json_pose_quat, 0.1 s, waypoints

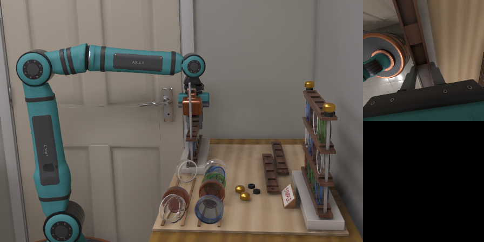R 525 199 134, 0 0 -100, 97 23 0, 35. Camera 1047 -1423 560, -32 92 -23, 95 33 -3
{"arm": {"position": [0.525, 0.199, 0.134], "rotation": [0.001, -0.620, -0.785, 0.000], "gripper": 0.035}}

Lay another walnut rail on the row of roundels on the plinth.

{"arm": {"position": [0.525, 0.200, 0.131], "rotation": [0.002, -0.620, -0.784, -0.001], "gripper": 0.045}}
